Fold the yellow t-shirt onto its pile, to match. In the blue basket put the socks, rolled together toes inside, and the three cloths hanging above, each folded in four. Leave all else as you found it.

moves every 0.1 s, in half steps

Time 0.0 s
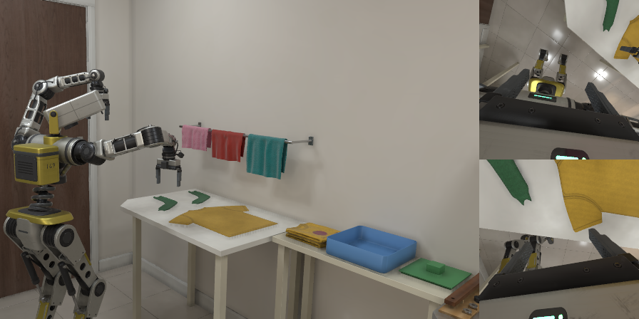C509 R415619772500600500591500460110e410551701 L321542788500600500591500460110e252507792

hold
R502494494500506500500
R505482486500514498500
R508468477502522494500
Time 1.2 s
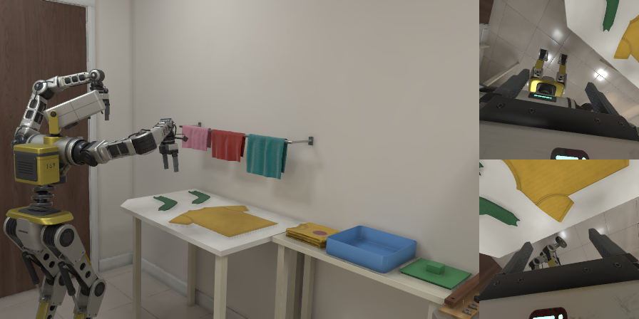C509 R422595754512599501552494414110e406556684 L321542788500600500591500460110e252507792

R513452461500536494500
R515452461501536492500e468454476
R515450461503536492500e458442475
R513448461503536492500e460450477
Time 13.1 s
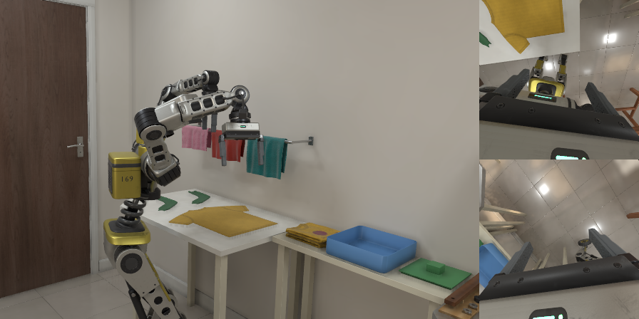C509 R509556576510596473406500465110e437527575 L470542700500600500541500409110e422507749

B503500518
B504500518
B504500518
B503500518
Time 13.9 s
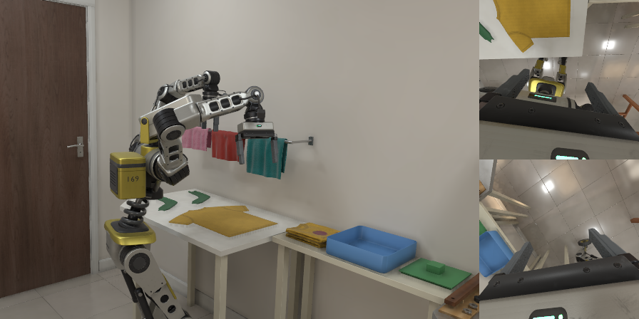C509 R522556589513596474410500456110e450527581 L470542708500600500550500413110e417507752

B503500516
B503500515
B503500514
B502500513
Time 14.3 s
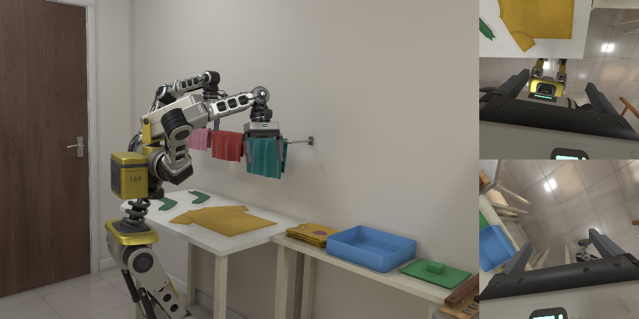C509 R527556595514596474413500452110e456527584 L470542712500600500554500416110e415507753

B502500512
B502500511
B502500509
B502500508
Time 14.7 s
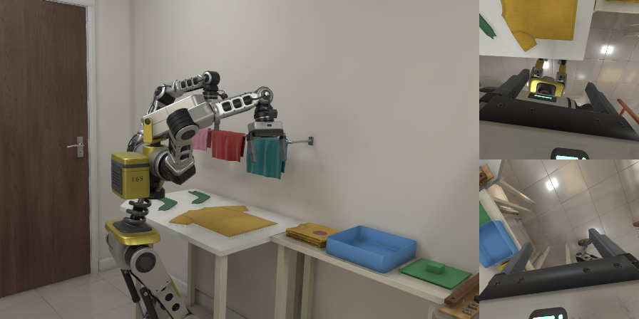C509 R530556600515596475414500449110e460527586 L470542714500600500557500418110e413507754

B501500507
B501500505
B501500503
hold
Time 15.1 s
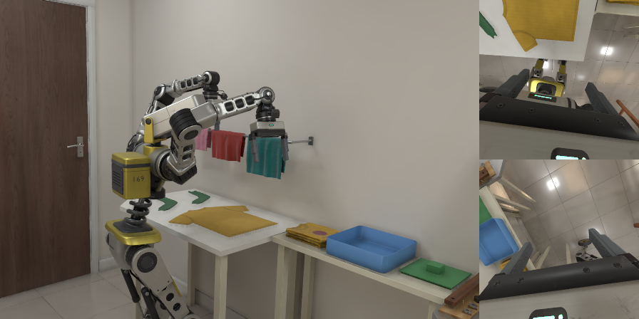C509 R532556602516596475415500447110e461527587 L470542715500600500558500419110e412507754

hold
hold
hold
hold
hold
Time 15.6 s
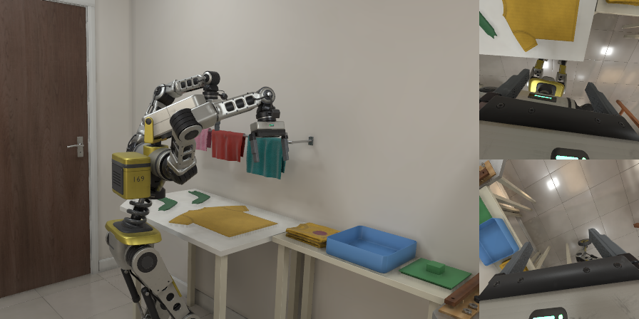C509 R532556602516596475415500447110e462527587 L470542716500600500558500419110e412507754

hold
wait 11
R505506514500492500500
R512514529500482500500
R519522546500472500500
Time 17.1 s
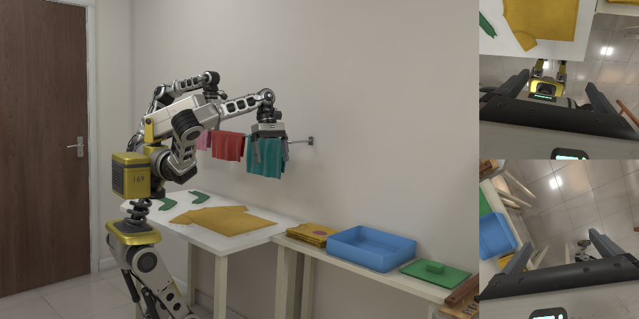C509 R533558606518596476420500440110e463528587 L470542716500600500558500419110e412507754

R522528556500466500500
R523530562500462500500
R523530562500462500500
R521528562500462500500
